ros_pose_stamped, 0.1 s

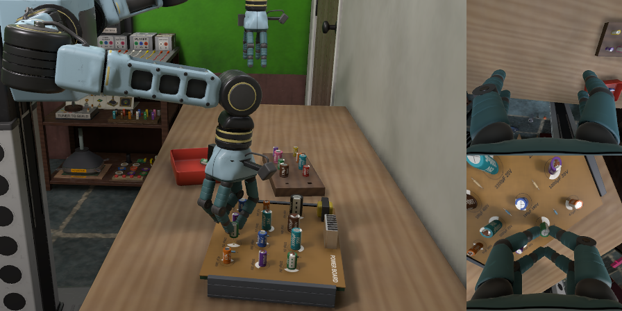R 419 -504 72, -6 -5 -100, -77 -64 8, 8, tips 18 -11 129, 19 13 130, -19 5 127, -19 -5 127. L 543 177 232, 0 0 -100, 0 -100 0, 112, tips 19 66 131, 19 -66 131, -19 -66 131, -19 66 131. Base. Camera 359 -1288 480, 8 93 -35, 100 -8 2
right_pose: {position: {x: 0.4194, y: -0.5039, z: 0.0718}, orientation: {x: 0.905, y: -0.424, z: -0.018, w: 0.036}}
right_gripper: {position: 0.0076}
right_thumb: {thumb_x: 0.0182, thumb_y: -0.0112, thumb_z: 0.1289}
right_index: {index_x: 0.0186, index_y: 0.0127, index_z: 0.1303}
right_middle: {middle_x: -0.0186, middle_y: 0.0046, middle_z: 0.1270}
right_ring: {ring_x: -0.0186, ring_y: -0.0047, ring_z: 0.1267}
left_pose: {position: {x: 0.5428, y: 0.1767, z: 0.2322}, orientation: {x: -1.000, y: 0.000, z: 0.001, w: 0.001}}
left_gripper: {position: 0.1117}
left_thumb: {thumb_x: 0.0186, thumb_y: 0.0661, thumb_z: 0.1310}
left_index: {index_x: 0.0186, index_y: -0.0661, index_z: 0.1310}
left_middle: {middle_x: -0.0186, middle_y: -0.0661, middle_z: 0.1310}
left_ring: {ring_x: -0.0186, ring_y: 0.0661, ring_z: 0.1310}
base: {forward: 0.0000, left: 0.0000, turn_left: 0.000}

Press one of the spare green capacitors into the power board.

right_pose: {position: {x: 0.4195, y: -0.5035, z: 0.0720}, orientation: {x: 0.905, y: -0.424, z: -0.018, w: 0.035}}
right_gripper: {position: 0.0000}
right_thumb: {thumb_x: 0.0187, thumb_y: 0.0161, thumb_z: 0.1122}
right_index: {index_x: 0.0186, index_y: -0.0322, index_z: 0.0913}
right_middle: {middle_x: -0.0186, middle_y: -0.0295, middle_z: 0.0969}
right_ring: {ring_x: -0.0186, ring_y: 0.0292, ring_z: 0.0978}
left_pose: {position: {x: 0.5427, y: 0.1768, z: 0.2322}, orientation: {x: -1.000, y: 0.000, z: 0.001, w: 0.000}}
